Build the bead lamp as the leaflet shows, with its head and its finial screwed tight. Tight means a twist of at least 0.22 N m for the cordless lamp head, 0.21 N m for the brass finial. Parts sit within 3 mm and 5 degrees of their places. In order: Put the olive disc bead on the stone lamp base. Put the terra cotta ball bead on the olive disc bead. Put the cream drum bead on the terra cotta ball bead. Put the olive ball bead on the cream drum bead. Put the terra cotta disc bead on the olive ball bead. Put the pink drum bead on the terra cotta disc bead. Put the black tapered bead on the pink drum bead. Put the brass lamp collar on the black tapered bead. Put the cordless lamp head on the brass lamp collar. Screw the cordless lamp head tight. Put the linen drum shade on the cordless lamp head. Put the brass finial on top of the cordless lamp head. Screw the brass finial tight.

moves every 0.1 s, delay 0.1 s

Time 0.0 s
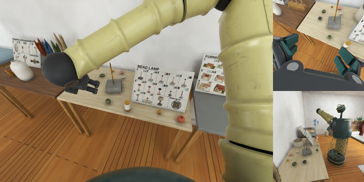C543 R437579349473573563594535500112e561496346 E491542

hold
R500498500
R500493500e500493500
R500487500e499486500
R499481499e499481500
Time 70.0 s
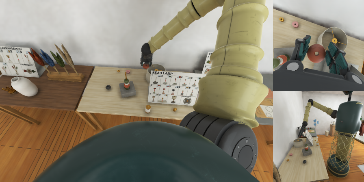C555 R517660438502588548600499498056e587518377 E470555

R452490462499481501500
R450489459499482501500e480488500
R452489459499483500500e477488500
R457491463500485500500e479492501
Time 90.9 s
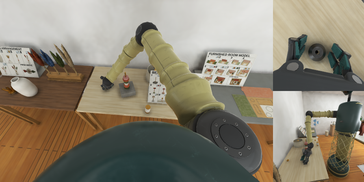C555 R426721423472585545585500553076e513575391 E470555

R500499500
R500499500500500500500
hold
hold
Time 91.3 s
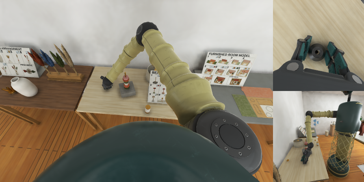C555 R425721423471585545585500553051e514575391 E470555

hold
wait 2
R501492499
R501483498e502484501
R504474496e505475501
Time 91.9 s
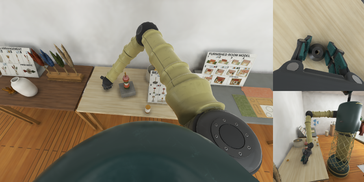C555 R426719423471584545585500553051e514572391 E470555

R507467493e508469501
R512461487500501500500
R516455483
R518449481500502499500
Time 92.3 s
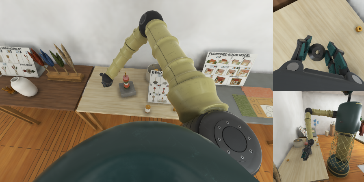C555 R429706420471584546585500553051e519562392 E470555

R520446479499502499500
R521445479499502499500
R524446479500502500500e528452492
R529448482500502500500
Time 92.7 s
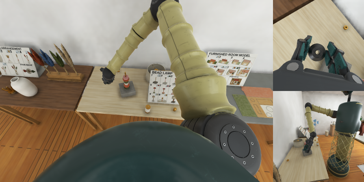C555 R438683411473584546586500551051e531542391 E470555

R534451485500503499500
R540457488499503499500
R545462492499503499500
R547471497500503500500
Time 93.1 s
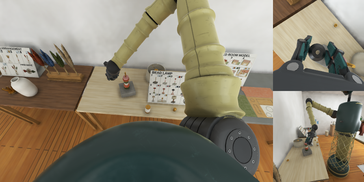C555 R452663404474584547588500548051e547525387 E470555

R546480501500503500500
R540488503500503499500
R533492504
R524495504500502499500e522494493
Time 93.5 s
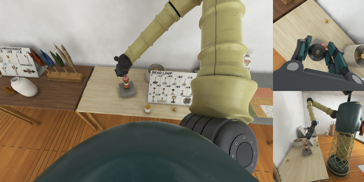C555 R471653404476584548590501544051e568517381 E470555

R517497502e514495495
R508499501e506499498
R502500500e502500499
Re499498499
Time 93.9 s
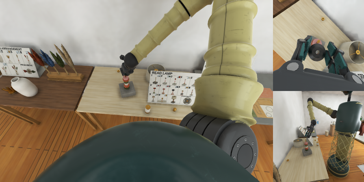C555 R479652406477585548590500543051e576516379 E470555

hold
R499499501
R497500506
R494501512
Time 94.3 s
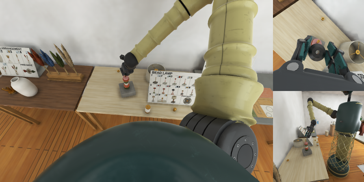C555 R479652406477585548590500543051e575516379 E470555

R491501517
R490501519
R493503515
R496506509
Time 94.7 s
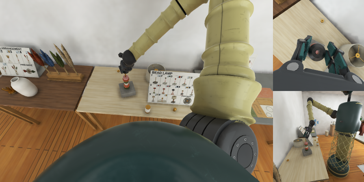C555 R476652412478585548590500543051e571516380 E470555

R498509503
R500511501
R500515499
R500519499
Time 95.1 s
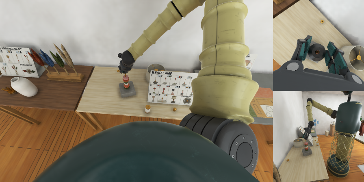C555 R475656415478585548590500543051e569519382 E470555

R500522499
R500523500
R500518500
R500512499
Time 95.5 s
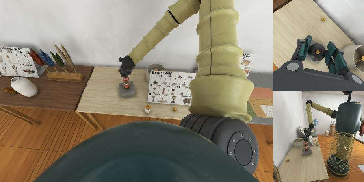C555 R475666415477585548590500543051e568527385 E470555

R500506499
hold
hold
R500500500500500500521
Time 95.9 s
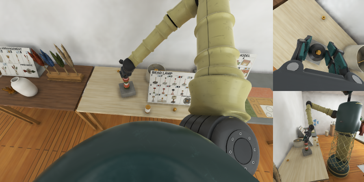C555 R475669415477585548590500543051e568530387 E470555

hold
hold
R499499499
hold
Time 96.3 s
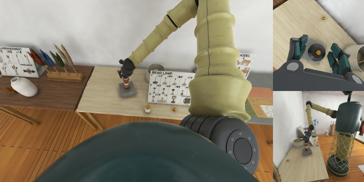C555 R475669415477585548590500543072e568530387 E470555

hold
R503496493500500500491
R506492486e506492496
R509489479
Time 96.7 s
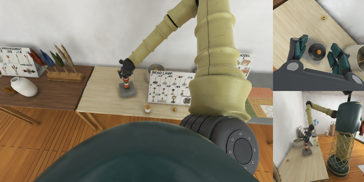C555 R476668414477585548590500543071e569530386 E470555

R510487476
R509488481
R505490489
R499493501
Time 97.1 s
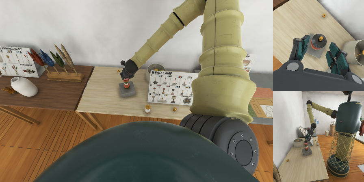C555 R480663405477584548590500543063e575525384 E470555

R494496512
R489498524
R486498532
R483499539
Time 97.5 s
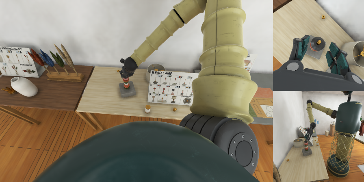C555 R478661410477585548590500543063e572524384 E470555

R481502545501500500500
R478510549e468506508
R478519551e464514510
R478528551501501501500e464524512
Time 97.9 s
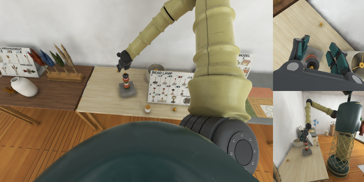C555 R469663429477584549590500543063e560524386 E470555

R479536550e464533513
R480541547
R481545544502500500500
R482547541
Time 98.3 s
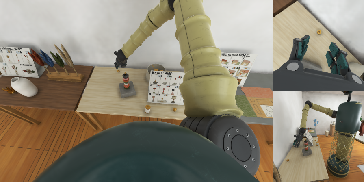C555 R460678451477584549591500542063e543537391 E470555

R484549539
R486547536
R487543531
R489536526e470541498
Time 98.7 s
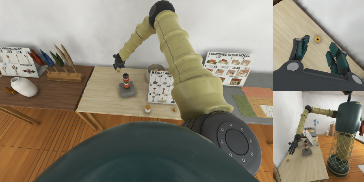C555 R452699468477584550591500542063e526557393 E470555

R492530521
R494522515e479526496
R496515511
R497507506501500501500
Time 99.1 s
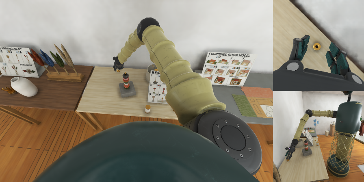C555 R448712477477584550591500542063e514571391 E470555

hold
R501499500501500500500
hold
R500500500
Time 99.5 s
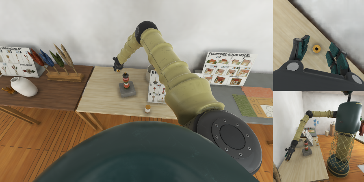C555 R447713479476583551591500542063e513574391 E470555

R499501501500500500491
R498506504
R496511508
R496514507
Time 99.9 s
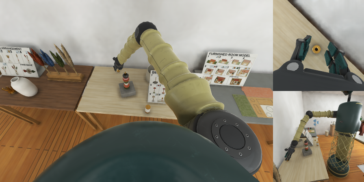C555 R447714480476583551591500542054e511575391 E470555

R497514504
R499508502
hold
hold
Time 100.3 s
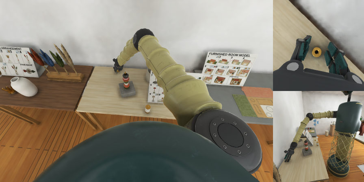C555 R446720482476583551591500542054e510582390 E470555

hold
R500500500500500500468
R500500500
R500499499
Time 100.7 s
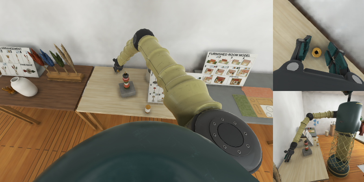C555 R446720482476583551591500542054e510582390 E470555

hold
hold
hold
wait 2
R500491499e497490500
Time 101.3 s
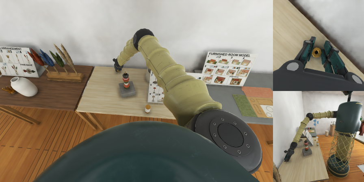C555 R446720482476583551591500542029e509582390 E470555

R501482497
R502471492
R507467484
R511460477
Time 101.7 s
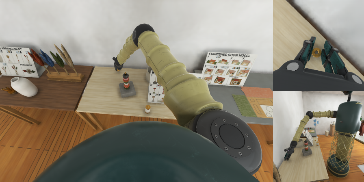C555 R446714480476583551591500542029e510574390 E470555

R513456469
R514451465
R515448462
R515448460
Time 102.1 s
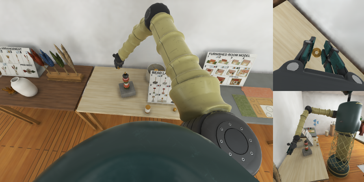C555 R452695469476582552591500542029e526554392 E470555

R516449460e533449491
R517452459
R517455459
R516461461
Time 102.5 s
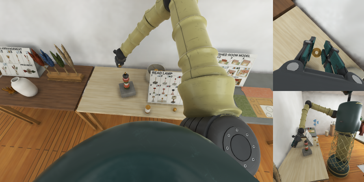C555 R459673452476582551591500542029e543533390 E470555

R515467465
R512475470
R509482476
R507487482
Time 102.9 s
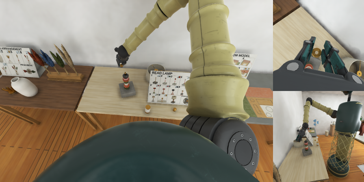C555 R466658437476583551591500542029e555521385 E470555

R506491485e506489494
R506490484
R508488479
R512485471
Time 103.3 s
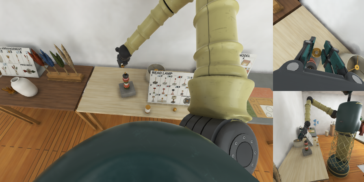C555 R469653429476583551591500542029e560516382 E470555

R515486464
R515493464500499500500
R513501468
R509507477
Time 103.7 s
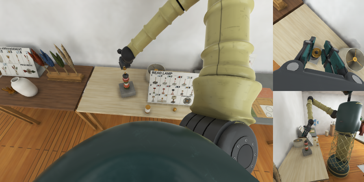C555 R476648414476583551590500543029e572513379 E470555

R506509485
R502506493
hold
hold
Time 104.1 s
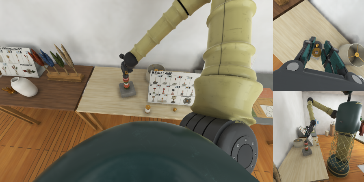C555 R478651409476583551590500543029e574515379 E470555

R500499499
hold
hold
hold
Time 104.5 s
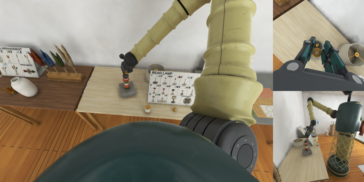C555 R478651409476583551590500543029e574515379 E470555

hold
R496500505
R493502512
R492503515e487499502
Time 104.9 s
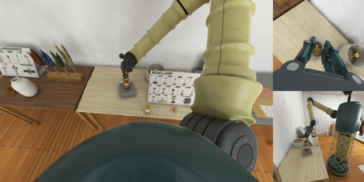C555 R477651410476583551590500543029e573515379 E470555

R493505513
R496507508
R499510502
R500513500500500500500
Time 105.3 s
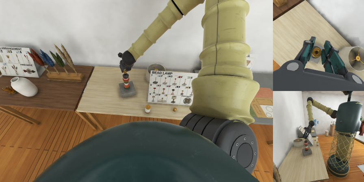C555 R475654415476583551590500543029e569516381 E470555

R500516500
R500515500
R500512499
hold
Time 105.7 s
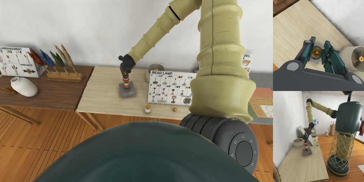C555 R475661415476583550590500543029e568521383 E470555

R500501499
hold
hold
R500500499500500500537
hold
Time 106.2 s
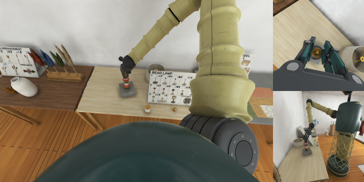C555 R475662415476583550590500543029e567523384 E470555

hold
hold
hold
hold
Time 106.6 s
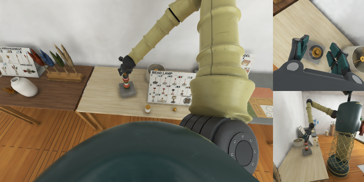C555 R475662415476583550590500543066e568523384 E470555

R502496494
R506492486
R510488478
R512486474
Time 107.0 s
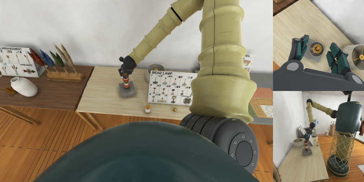C555 R477660411476583551590500543066e570522383 E470555

R514490473499501499500
R515497474497501499500e509492494
R517507475495502498500e505496497
R519515475493503497500e504501500
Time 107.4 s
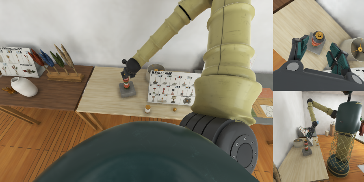C555 R483657400477584549591500542066e576519380 E470555

R525524472490503496500
R529529469488504495500
R533533464487505494500
R535535462486505494500
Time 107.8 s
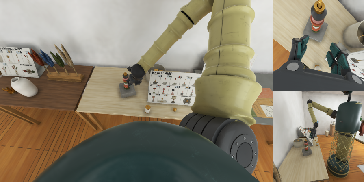C555 R495668387485592536593500537066e578521381 E470555

R536536461485505495500
R536535461486505495500
R533533464487505495500e500516506
R530530468487504496500e497514505
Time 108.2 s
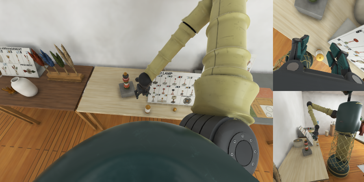C555 R511683370494598517596500529066e581529383 E470555

R524524473489503497500
R520519478491503497500
R515514484494502498500
R510510488496501499500
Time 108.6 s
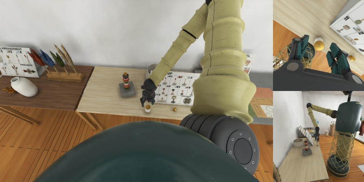C555 R521694360499600503597500525066e581535385 E470555

R504505494
hold
hold
hold
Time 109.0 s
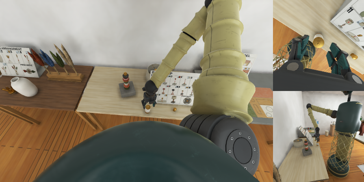C555 R523696358500600501597500524066e582537385 E470555

hold
R500500500499500500500
hold
hold
hold
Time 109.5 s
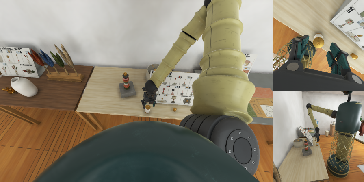C555 R523696358500600500597500524066e581536385 E470555

R500506500
R499513500
R499518499
R500520500
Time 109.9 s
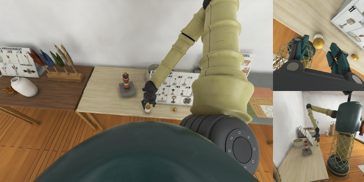C555 R523699358500600500597500524066e580541387 E470555

R501519499
R500517499501501500500
R499514500
R500512500500500500500
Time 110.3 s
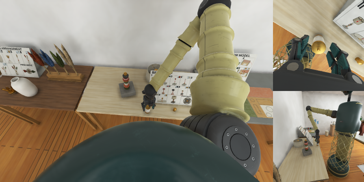C555 R523708358500600500597500524066e580550389 E470555

R500507499
hold
hold
R500499500
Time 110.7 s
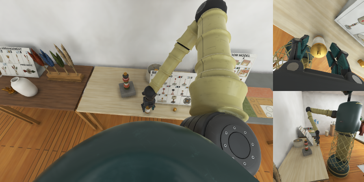C555 R523710358500600500597500524066e580552389 E470555

R500499500500500500467
hold
hold
hold
